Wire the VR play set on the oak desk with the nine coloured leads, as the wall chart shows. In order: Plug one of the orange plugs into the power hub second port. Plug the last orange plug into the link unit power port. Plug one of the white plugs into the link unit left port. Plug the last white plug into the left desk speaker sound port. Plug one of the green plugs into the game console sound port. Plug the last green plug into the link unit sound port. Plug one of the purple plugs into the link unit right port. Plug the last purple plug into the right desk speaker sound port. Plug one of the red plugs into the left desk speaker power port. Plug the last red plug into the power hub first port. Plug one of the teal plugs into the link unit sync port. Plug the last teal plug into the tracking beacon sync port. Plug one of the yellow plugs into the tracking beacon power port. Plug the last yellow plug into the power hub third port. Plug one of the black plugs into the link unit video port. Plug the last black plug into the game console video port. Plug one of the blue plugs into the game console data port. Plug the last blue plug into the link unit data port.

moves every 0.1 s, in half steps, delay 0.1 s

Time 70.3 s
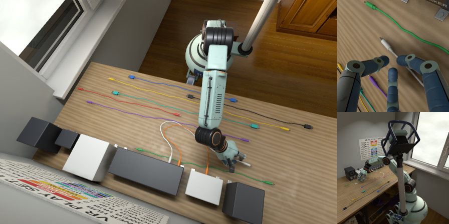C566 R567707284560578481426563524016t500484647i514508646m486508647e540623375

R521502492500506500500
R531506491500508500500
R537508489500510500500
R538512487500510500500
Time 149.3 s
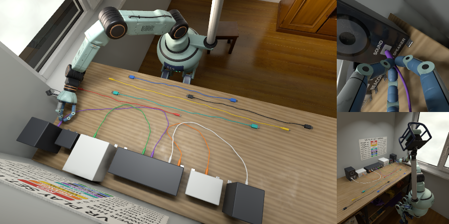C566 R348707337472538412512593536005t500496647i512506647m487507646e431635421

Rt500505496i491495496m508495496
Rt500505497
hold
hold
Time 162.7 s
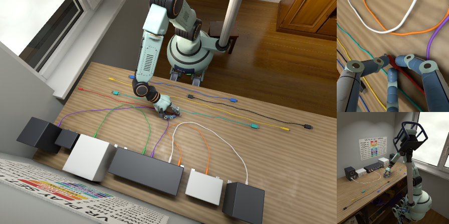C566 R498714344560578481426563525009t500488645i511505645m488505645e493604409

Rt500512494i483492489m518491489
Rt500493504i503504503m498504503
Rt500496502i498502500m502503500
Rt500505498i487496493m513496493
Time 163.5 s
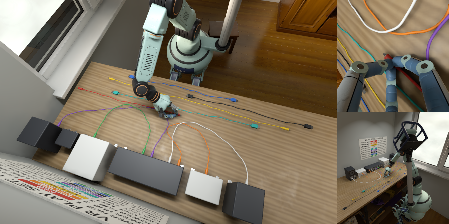C566 R498713344560578481426563525002t500493643i509502644m490502644e494604409

R500492500t500508495i483493489m517494489
R499488498t500509495i482493488m518493489
R500484500i481492487m519493488
R500480500t500510494i480492486m520492487
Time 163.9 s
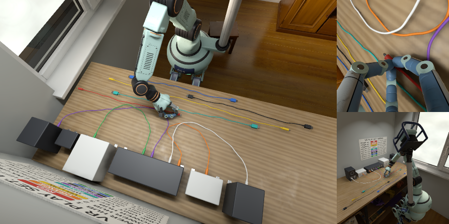C566 R498711344559578481426563525001t500494643i509502644m490502644e494603411

R500478500i479491485m521492486
R500478500t500511493i478491485m522491485
R500480500t500512493i477490484
R500486500t500512492i476490483m523490483
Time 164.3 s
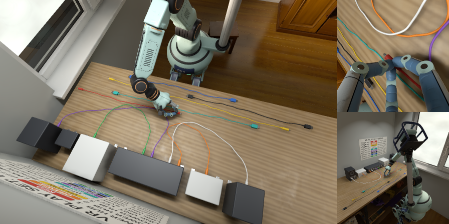C566 R498706344559578480426563525001t500495642i509502644m490502644e496601413

Rt500513492i475489482m524490483
Rt500513491i475489481m525489482
Rt500514491i474488480m526489481
R506500498t500514490i473488479m527488480
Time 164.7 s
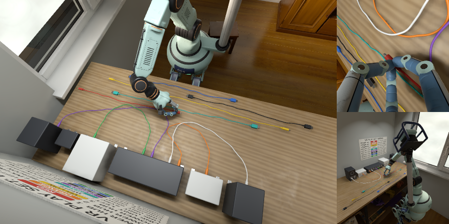C566 R498705344560578481426563525000t500495642i509502644m490502644e496601413

R525494493t500515490i472487478m527488479
R547490484t500515489i471487477m528487477
R571492478t500516489i471487476
R590496472t500517488i470486475m530487475
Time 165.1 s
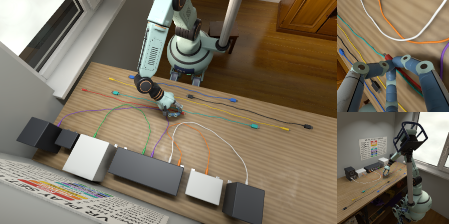C566 R507704341559578481426563525000t500496642i509502644m490502644e499600413

R603498468500498500500i469486474
R609498467t500518487i469485473m531486473
R611498466i468485472
R613500465
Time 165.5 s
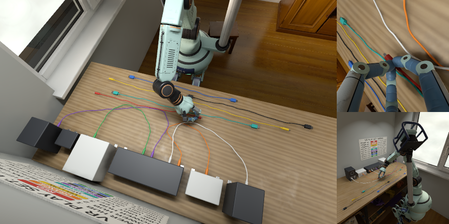C566 R531704334559578482426562524000t500496642i509502644m490502644e506600411

R612500464
R610500464
R613500465
R611500466
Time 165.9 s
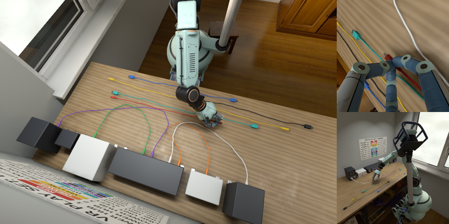C566 R555704326559578481426562524000t500496642i509502644m490502644e514602407

R612502464
R610502464
R612500464
R615500465
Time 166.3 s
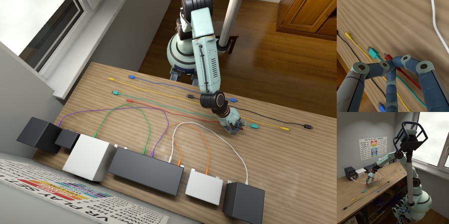C566 R580704319560578481426562524000t500496642i509502644m490502644e523607400

R612502464500500500500
R612502464
R612502464
R612502464498498499500
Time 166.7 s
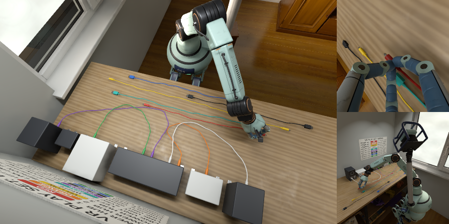C566 R604704311559578482425562524000t500496642i509502644m490502644e535616393

R614502463
R614502463
R612502464
R605504466
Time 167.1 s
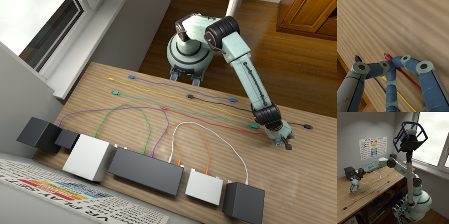C566 R628704304560578482425562523000t500496642i509502644m490502644e549630386

R593506469
R574508475
R546506485
hold
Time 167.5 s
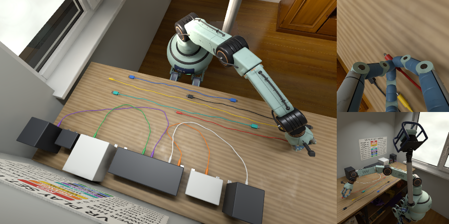C566 R644706299560578482425562523000t500496642i509502644m490502644e561647383

hold
hold
hold
hold
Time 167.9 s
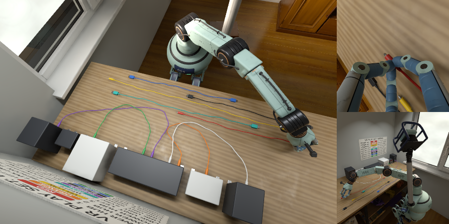C566 R645705298560578482426563523000t500496642i509502644m490502644e561647383

R495478497498502494500
R489454497499504488500
R471446494498510480500
R454450490500520473500
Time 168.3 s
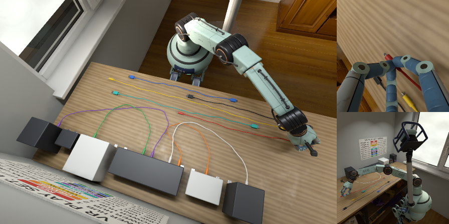C566 R642698298566572478433569525000t500496642i509502644m490502644e556639384

R435460490500530471500
R423470487499536473500
R419480486498542480500
R419488486499544488500
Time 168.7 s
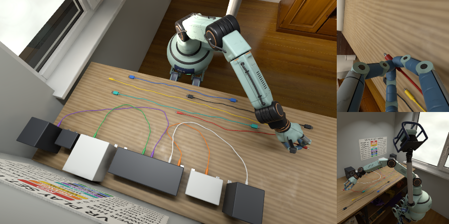C566 R627690294571558460456581539000t500496642i509502644m490502644e543622390

R419494486498546494500
R423496487500546500500
R433500490501542504500
R441500490502538506500
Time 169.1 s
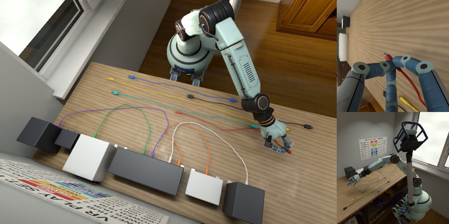C566 R609689291555557438473582551000t500496642i509502644m490502644e538613396

R429504485500544508500
R412508482501556510500
R412508482503558510500
R420514483505552511500
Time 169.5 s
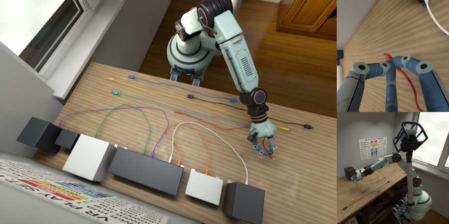C566 R591690287526560424488580559000t500496641i509502644m490502644e537610399

R429518479509546510500
R436520475513546509500
R441526467517546508500
R449530461520542505500
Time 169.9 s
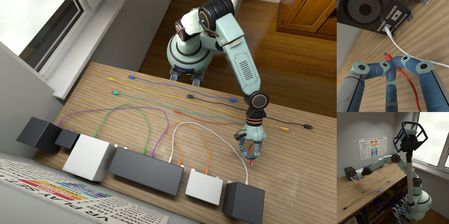C566 R575695282496568426505574567000t500497641i509502644m490502644e539614395

R461532457521536500500
R469534457518530499500
R478532460508520498500
R483530463502512499500
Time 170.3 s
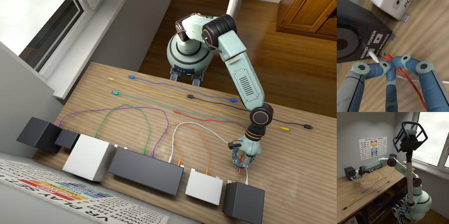C566 R567703273481576438521565573000t500497641i509502644m490502644e543627386

R491516477498504501500
R498506492
hold
hold
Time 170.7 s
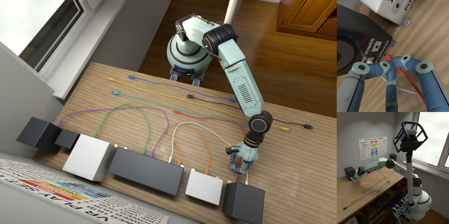C566 R566705271480576438523565572000t500497641i509502644m490502644e543630384

R497500488498498501500
R494498479498496501500
R494500479
R495500483
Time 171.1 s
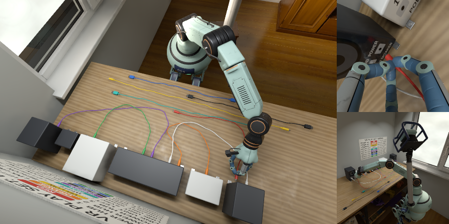C566 R565705267481575437521566572000t500497641i509502644m490502644e543633383

R496500485
R497500488
R497500490
R498500492
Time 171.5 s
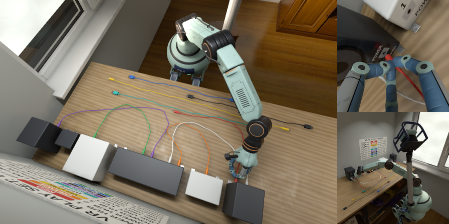C566 R564705265481575437521566572000t500497641i509502645m490502644e543635381

R498498494
hold
hold
hold
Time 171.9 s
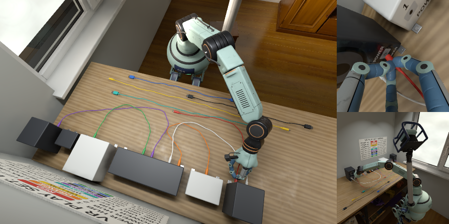C566 R564704264481575437521566572000t500497641i509502645m490502644e543636381

R498500494
R497500490
R495500489t500516488
Ri469485472
Rt500508494i476489482m524490482
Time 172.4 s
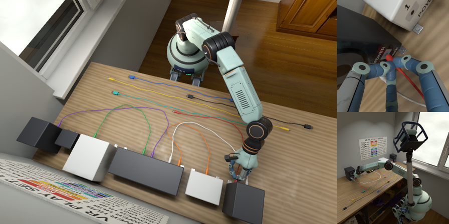C566 R564704263481576437521565573000t500498641i509503645m490502644e543637380

R498500499498500501500t500494501i493499495m507499495
R499500504490500503500t500484505i506506501m495507501
R503502510483502505500t500484505i509508502m492508502
R504506513475502507500t500489504i510509503m492509503
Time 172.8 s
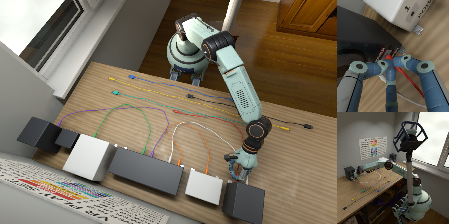C566 R563704264480572434520569569009t500487644i511505644m488505644e543634382

R507510517467502509500i505504502m495504502
R507510517463500511500i501501501m499501501
R507510517463500511500m500499500
R506510515467502509500t500505498i494496497m506496497
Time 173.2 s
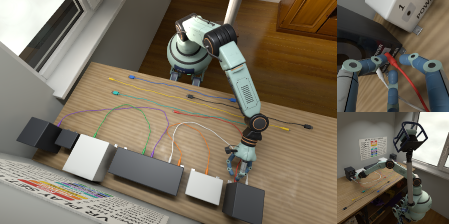C566 R565706267475553419516585551025t500480646i518511647m482511647e545630385

R505510511471502508500t500502500i498498500m502499500
R504506505481500506500t500505498i493496497m507496497
Rt500509496i487493494m512493494
R500498500t500499501i501501501m498501501
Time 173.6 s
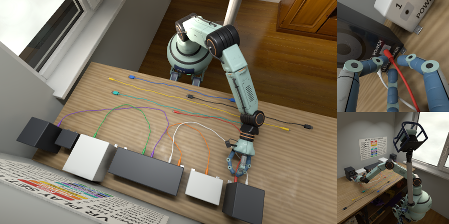C566 R566707269473537411512593535013t500485645i513507645m488507644e547632384

Rt500499503i502501503m498501504
Rt500501500i498499499m502499500
Rt500501501i500500501m500501501
Rt500507497i491495496m508496496
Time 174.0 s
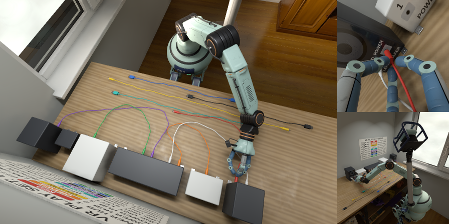C566 R566707269472537411512593535008t500487645i510506645m490505645e547632384

Rt500502501i500500502m501500502
Rt500503501i499499502m501499502
Rt500501502i499500502m502500502
Rt500503501i496498501m504498501
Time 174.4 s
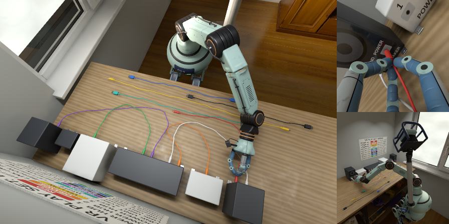C566 R566707269472537411512593535004t500490646i509505647m491505647e547632384

Rt500505500i495497500m505497500
Rt500505500i494497499m506497499
Rt500500499i493496498m502499498
Rt500508496i489494494m511493494
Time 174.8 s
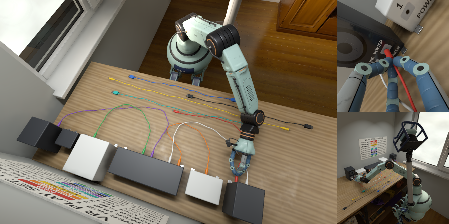C566 R566707269472537411512593535001t500493648i508504649m492505649e547632384

Ri489494493
Rm512494494
Ri490494494
hold
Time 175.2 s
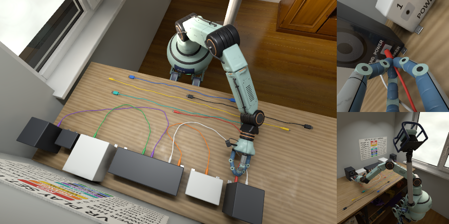C566 R566706269472537411512593535000t500494647i507504648m492505648e547632384

hold
R496498495
R496496493502502501500
R492496488
R491496484
R491498482
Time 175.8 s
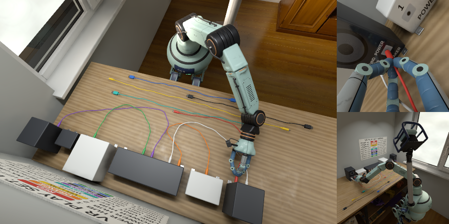C566 R566706268472538412511592536000t500494647i507504648m492505648e547632384

R490498478
R490500478
R490500480
hold
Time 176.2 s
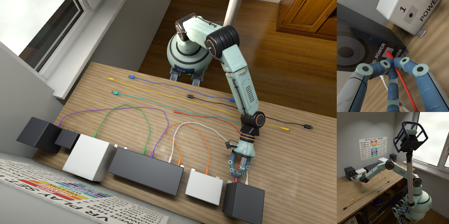C566 R565705267472538412511592537000t500495647i507505648m492506648e547633384

R489500482498500501500
hold
hold
R492500488
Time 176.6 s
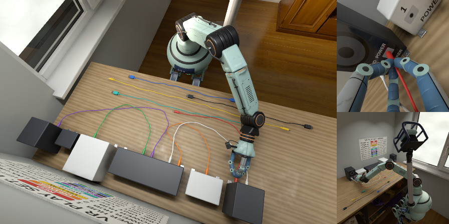C566 R565705267472538412511592537000t500495646i507506648m492507648e546633384

R494500493t500500499i495495496m507494496
R495500497t500491500i504501498m498500498
R496498499t500486500i510504498m492503498
R496496501t500486500i510505499m490504499
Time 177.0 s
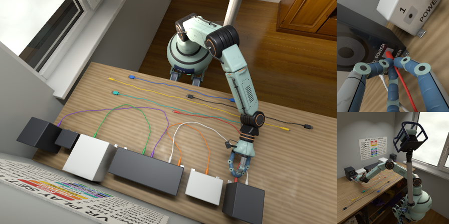C566 R564705267472538412511593536009t500488646i510506646m489507646e546632384

R500492508t500492500i508504500m491504500
R506480521501506498500m496502501
R508466535503514495500
R506458548504528493500m501500500
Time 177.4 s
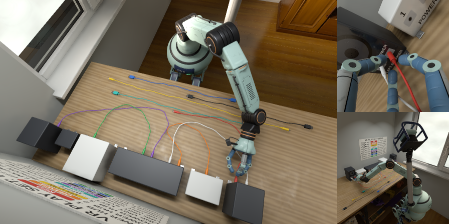C566 R565701271468539413515592536025t500480646i518510646m482510647e547628387

R500458558507542488500
R489464570510552483500
R475470580512558482500t500504500i497498500m503498500
R464480583512560482500t500507498i492495497m509495496
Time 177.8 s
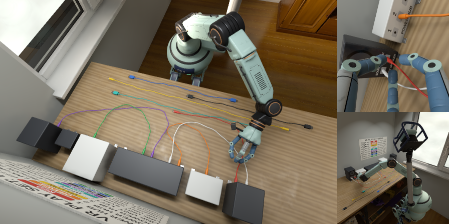C566 R562693287446549431538587532024t500481646i517510646m483510647e550623392

R457486583512560482500t500503500i497498500m503498500
R452492580512562482500t500507497i490495495m510494495
R450492579512562482500t500498501i502501501m498501501
R450492579513560482500i503502502m497502502
